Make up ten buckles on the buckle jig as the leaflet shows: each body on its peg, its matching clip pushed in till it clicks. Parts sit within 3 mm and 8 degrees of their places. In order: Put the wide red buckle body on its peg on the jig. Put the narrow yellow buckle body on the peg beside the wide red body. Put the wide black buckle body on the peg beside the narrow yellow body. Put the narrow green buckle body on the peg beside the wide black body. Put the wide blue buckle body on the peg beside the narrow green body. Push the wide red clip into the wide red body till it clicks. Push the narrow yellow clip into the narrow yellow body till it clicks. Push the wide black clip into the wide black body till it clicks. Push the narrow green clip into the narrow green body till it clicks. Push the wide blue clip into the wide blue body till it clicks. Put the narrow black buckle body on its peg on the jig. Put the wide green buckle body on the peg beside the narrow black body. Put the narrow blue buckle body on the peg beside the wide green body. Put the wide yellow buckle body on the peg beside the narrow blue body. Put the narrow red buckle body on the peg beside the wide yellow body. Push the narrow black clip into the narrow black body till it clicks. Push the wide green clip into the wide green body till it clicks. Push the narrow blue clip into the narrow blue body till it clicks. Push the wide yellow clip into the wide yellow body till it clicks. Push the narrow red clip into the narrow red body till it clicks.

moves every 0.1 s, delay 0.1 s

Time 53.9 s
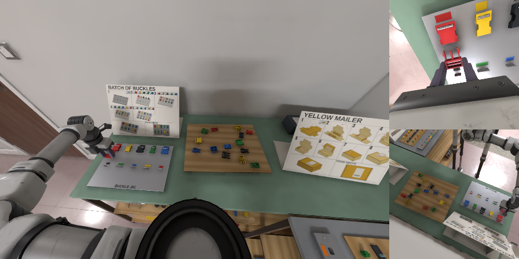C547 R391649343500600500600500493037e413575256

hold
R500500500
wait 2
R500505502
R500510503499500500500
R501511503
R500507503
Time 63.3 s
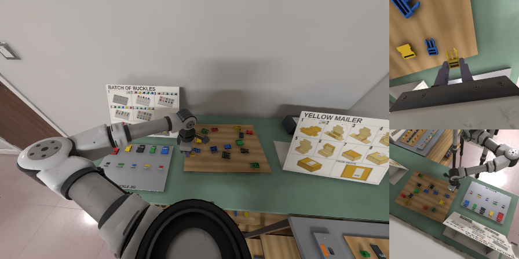C547 R488642342500600500503500400025e420568284

R432501499500464501500
R431500500500464500500e486501453
R431500499500464500500
R432500499500463501500
R432503499500463501500
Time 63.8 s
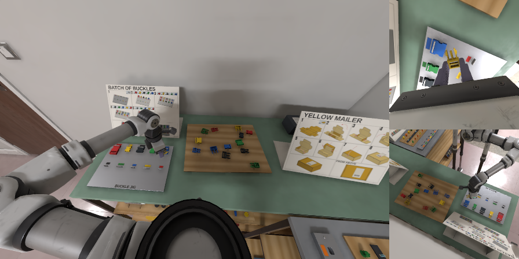C547 R450642341500600500568500427025e414568261

R432505499500464501500
R431508499500464501500
R433510500500464501500
R439512499500467501500
R448512499500473501500
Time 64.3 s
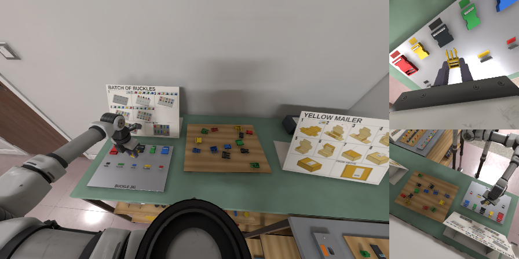C547 R419646341500600500597499475025e413570253

R465509499501482501500
R481507500501490501500
R493504500500496500500
hold
R500500501500500500500
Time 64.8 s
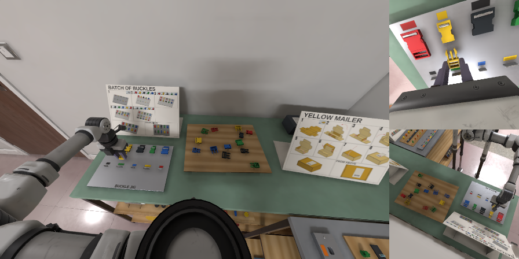C547 R409649341500600500600500493025e413572252

hold
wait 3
R501500502
R501500504499499500500
R501505504
R500510502
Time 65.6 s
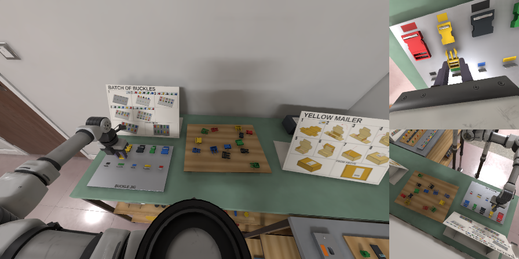C547 R409650342500600499600500494025e413572254

R500510501
R500507502
R500503503
R500501504
R500500506
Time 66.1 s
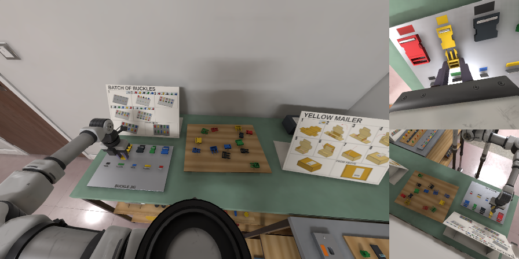C547 R409653343500600499600500494025e413574256

R501500509
R501500512500501500500
R501500514
R500500512
R500500510
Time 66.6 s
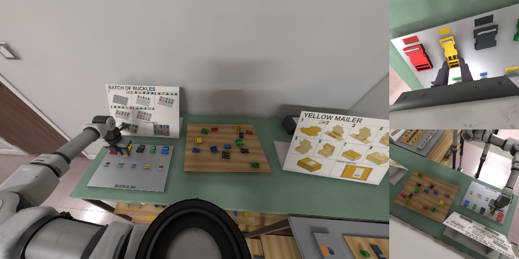C547 R410653349500600499600500493025e413575261

hold
hold
R500500500
R500500497
hold
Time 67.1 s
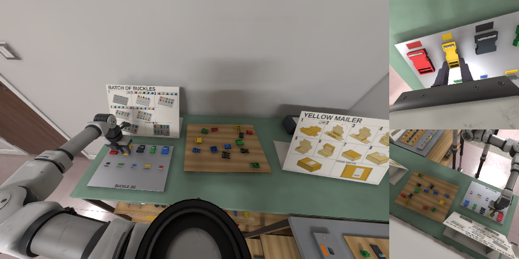C547 R409653349500600499600500493025e413575262

hold
R500500498
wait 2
R500500499499500500512
R500500501e500505500
Re500505500
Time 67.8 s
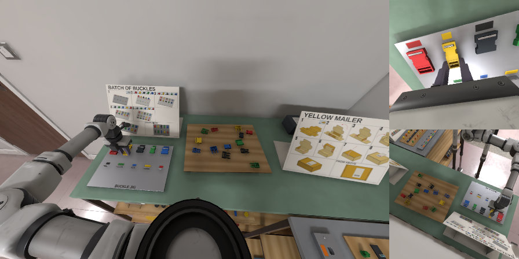C547 R409653349500600499600500493037e413576262

R500500500500500500500
R500500500
hold
hold
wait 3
R500492500500500500513
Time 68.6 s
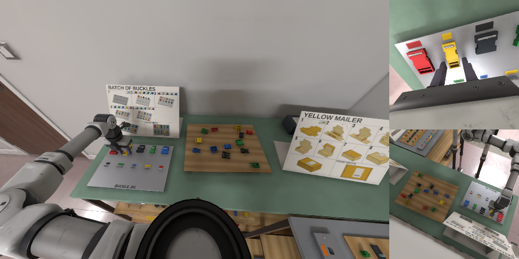C547 R409653349500600499600500493037e413576262

R502484500500501500500
R510479500500504500500
R521480499500508500500
R537483499500514500500
R551487499500519500500
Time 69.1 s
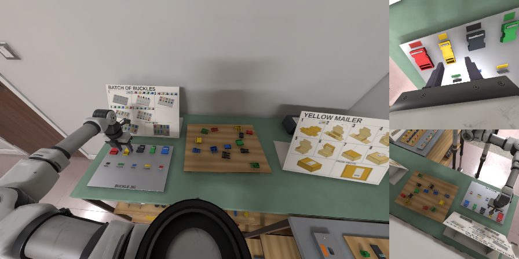C547 R418644349500600499598500482050e414571261

R561493499500522500500
R564497499500523499500
R565499499500524499500
R564499500500524499500
R564500499500524499500
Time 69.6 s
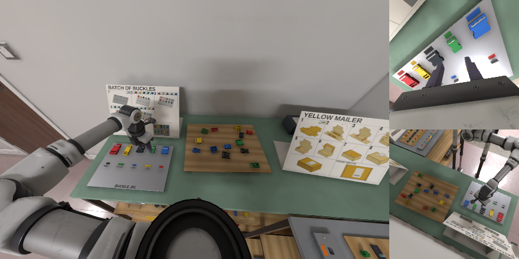C547 R446642349499600500585501448050e415568267

R564500499500523499500
R565500499500523500500
R565500499500524500500
R565500499499524499500
R564500499499524499500e519506543
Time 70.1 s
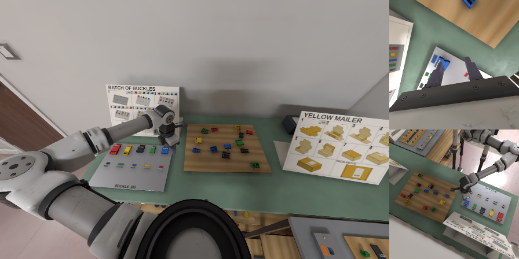C547 R479642348499600500557501418050e421567285

R564500499500523499500
R564500499500524500500
R565501499500524500500
R565504499500524499500
R564507499500523499500
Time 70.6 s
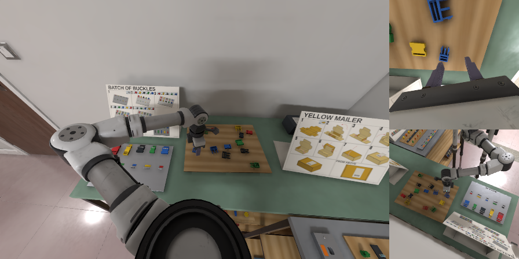C547 R515642348499600500514500401050e436570308

R563508499500523499500
R557508499500521500500
R548508499500518500500
R533507499500512499500
R519505500500507499500
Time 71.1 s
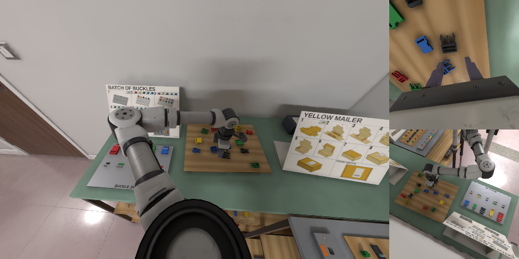C547 R540646347499600500482500402050e455573325

R507502500
hold
R500500500
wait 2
R500507502
R499513503
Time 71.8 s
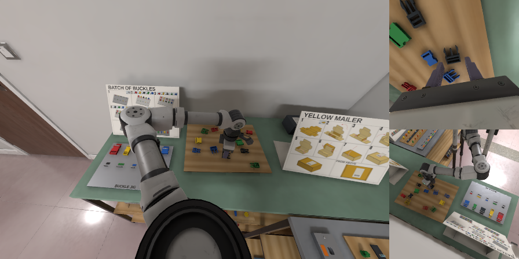C547 R543648347500600500478500402050e457574327

R499516502
R500514500500501500460
R500510500501501500460
R500506500500500500460
hold
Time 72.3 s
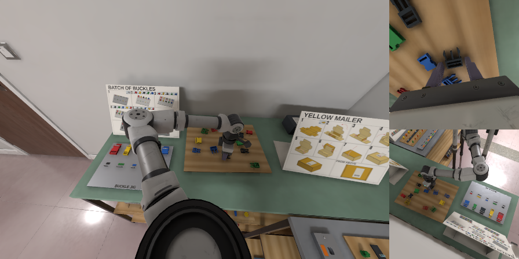C547 R543654348500600500477500403047e457577327

R500500500500500500460
R500500500500500500490
R500500500500500500490
R500500500500500500490
hold
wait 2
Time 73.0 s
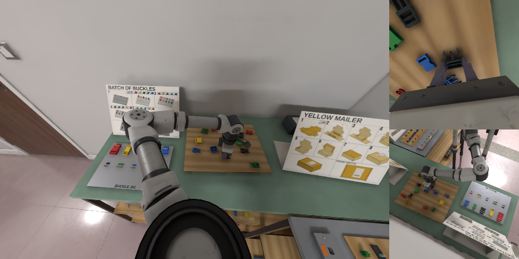C547 R543654348500600500478500403037e457577327

hold
R500492500
R498484500500499500500
R489477499500495500500
R477476498500490500500
R459479498500483500500
R444485497500477500500
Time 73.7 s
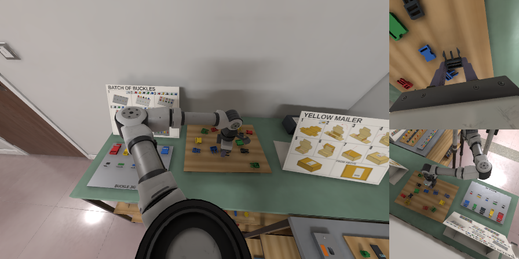C547 R534644347500600500491500400037e449571321

R434492496500472500500
R431497495500471500500
R431500495499471500500
R431500496499471500500e463498446
R430500496500470501500e468501446
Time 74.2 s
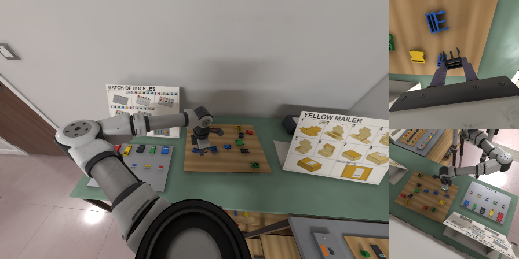C547 R504642345501600500535500406037e426567295

R430500496500470501500e473499446
R430500495500470501500
R430501495500471500500
R430502496500471500500
R430505496500471501500
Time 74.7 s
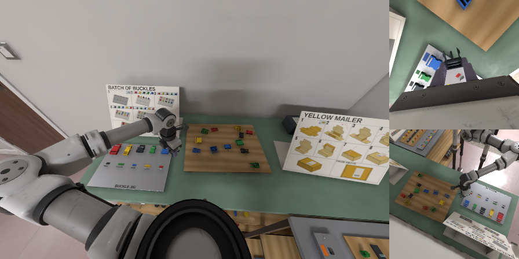C547 R464642343501600500581499441037e415567268

R430508496500471501500
R432511496500471501500
R438512496500473500500
R447512496500478501500
R464509498500485501500
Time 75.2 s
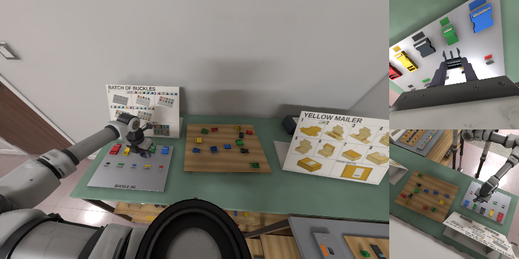C547 R434647341501600500598499482037e413569255

R480507499500492501500
R492503500500497500500
R498501500500499500500
hold
hold
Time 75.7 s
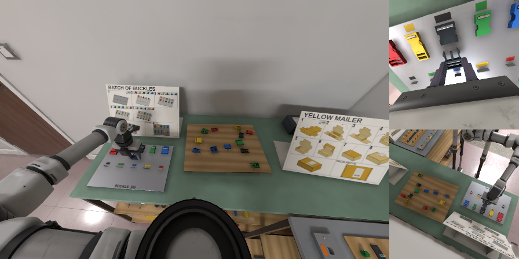C547 R426649340500600500600500493037e413570254

hold
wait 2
R501506502
R501511503499500500500
R501511503
R500507503
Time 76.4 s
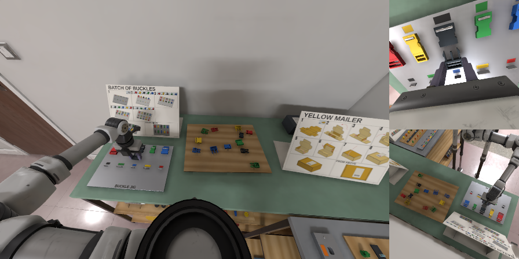C547 R427652341500600499600500493037e413571256

R500503503
R500501504
R500500507
R500500509
R501500512
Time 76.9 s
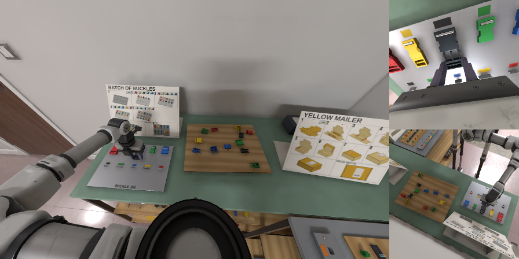C547 R427653344500600499600500493037e413572258

R501500514
R501500513
R501500510
hold
hold
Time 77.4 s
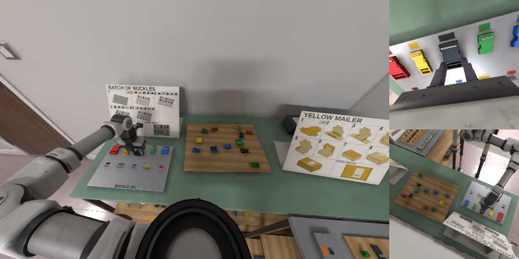C547 R427653349500600498600500493037e414573263

R500501500
R500501498
R500501497
R500500498500500500500
hold
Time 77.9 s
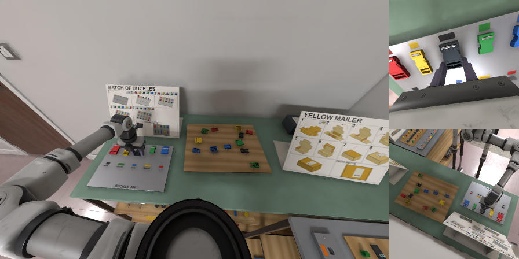C547 R427653348500600499600500493037e414573262

hold
R501500500500500500512
R501500501
hold
R500500501
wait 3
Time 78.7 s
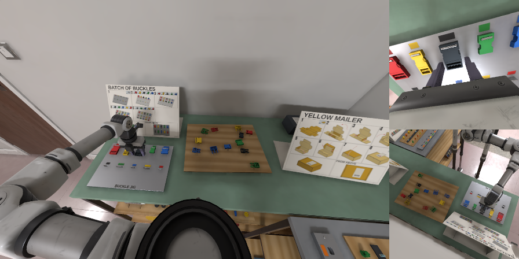C547 R427653348500600499600500493049e414573262

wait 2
R500492500
R502484500500501500500
R509479499500508500500
R520479498500517500489
R537482496499531500500
R551486495499543500500
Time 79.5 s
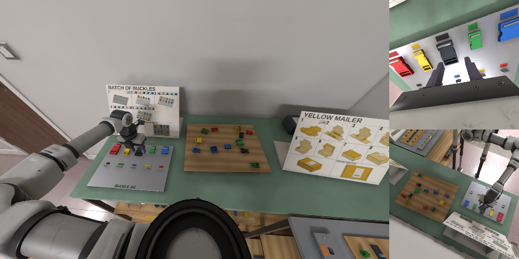C547 R433645348500600500597500477049e414567262

R559492494500550500500
R562497493500552499500
R563499493499553499500
R563500494499553499500
R563500494499553499500
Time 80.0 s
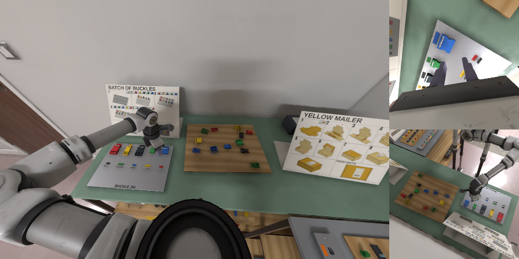C547 R463642345499600500543500410038e416566272

R563500493500553499500e510505533
R563500493500553499500e513506537
R562500493499553499500e518505542
R563500494499553499500e522504546
R563500494500553499500e526506547
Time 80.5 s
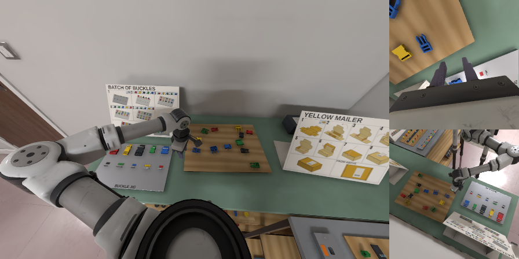C547 R495641341499600500452500412038e424567292

R563500494500553500500
R563500493500553500500
R563500493499553500500
R563500493499553499500
R563500493499553499500
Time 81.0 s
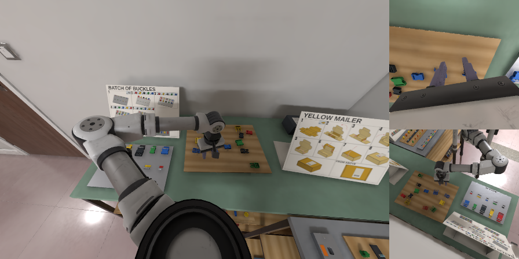C547 R527642338499600500401499487038e444570317

R562500494500553499500
R562501494500553500500
R563503493500553500500
R563506493500553500500
R562508493500553499500e558511520
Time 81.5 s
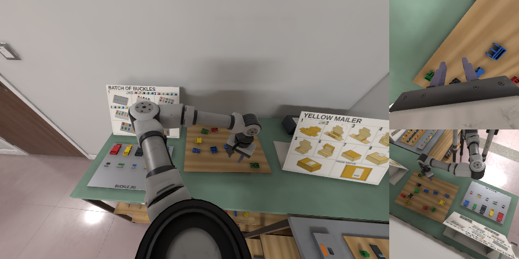C547 R559643334500600500431500573038e473572334

R556509494500548499500e554513515
R547508495500540500500
R532506497500527500500
R518506498500516500500
R507503500500507499500
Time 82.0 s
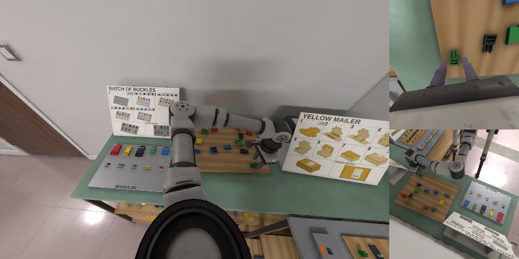C547 R582648332499600500493500600038e494578339

hold
hold
hold
hold
R499506500500502500500
R499513500500504500500
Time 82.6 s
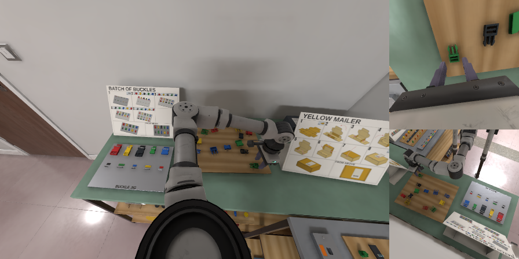C547 R583649332500600500497500600038e494578339

R499516500500504500500
R500514501500502500462
R500509500
R500505500
R500502500
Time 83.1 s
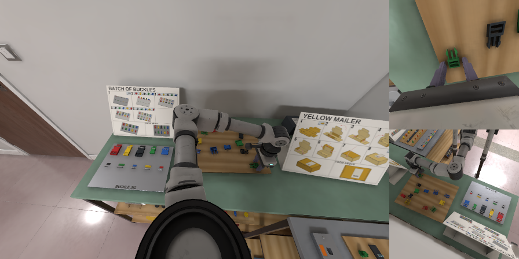C547 R583655332500600500501500600038e494581339

hold
hold
hold
hold
R500492500
R498484500500498500500
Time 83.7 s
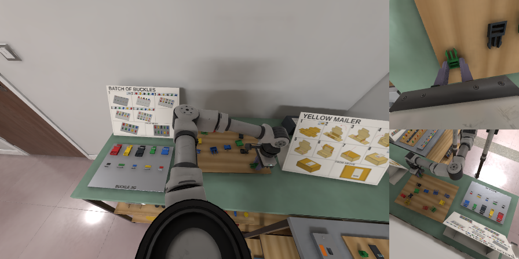C547 R583654332500600500501500600025e494581339

R491477500500492500500
R482476501500483500500
R468480502500469500500
R455486502500457500500
R447492503500449500500
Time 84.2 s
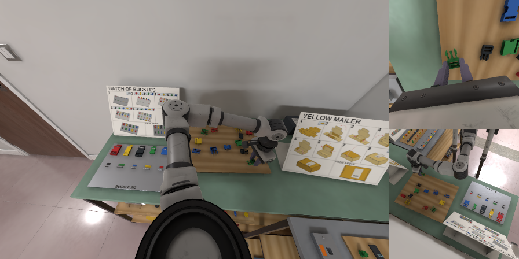C547 R568644333501600500454500589025e481574336

R445496503500447500500e446498482
R444499503500446501500
R444500503500446501500
R443500503500446500500
R444500502500446500500
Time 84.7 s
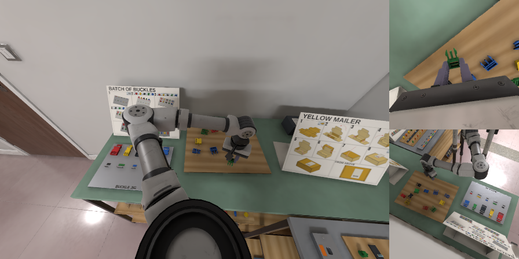C547 R543643334500600501403500523025e453573324

R444500502500446500500
R445500502499446500500
R444500503500446500500
R444500503500447501500e463499456
R444500503500447501500
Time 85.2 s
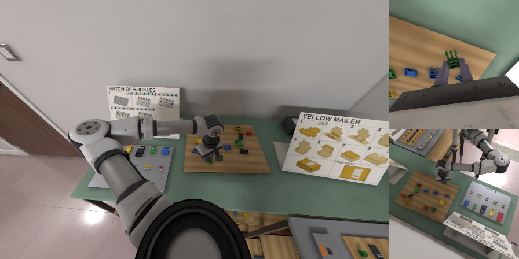C547 R514644335500600500425500434025e431571303

R445500503500446500500
R444500503500446500500
R444500503500446501500
R444500503500446501500
R444501503500446501500
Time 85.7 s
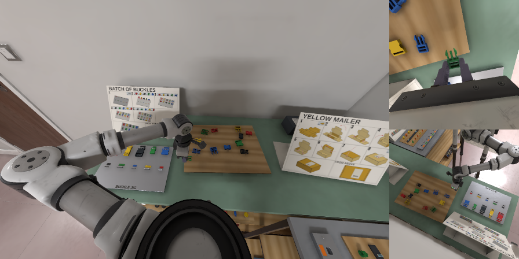C547 R486644337500600500511500401025e418569279

R444503502500447500500e487502458
R444505502500447500500e490504462
R445508503500446501500e493506469
R446510503500447501500e495503473
R450512503500452501500e496505478
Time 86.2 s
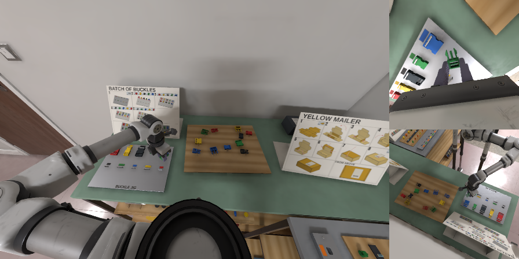C547 R455647338501600500591499459025e414571261

R457511502501460501500
R471509501500472501500
R484507501500484501500
R494504501
hold
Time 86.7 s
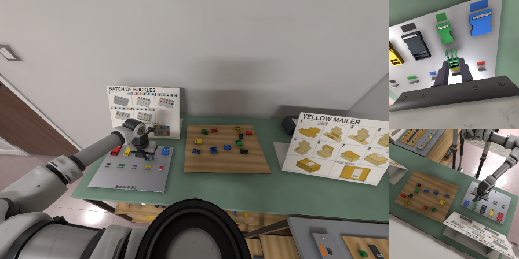C547 R444651339500600500600500493025e413573256

R500499500500500500500
hold
hold
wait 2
R500506502
R500511504
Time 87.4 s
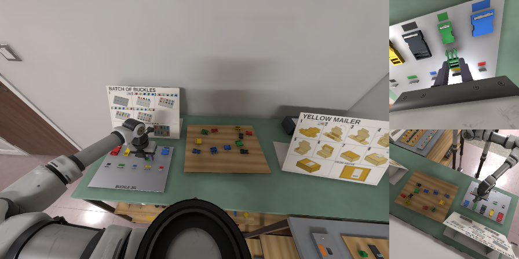C547 R444651339500600500600500493025e413573257

R501512504
R500507503
R500503503
R500501504
R501501506
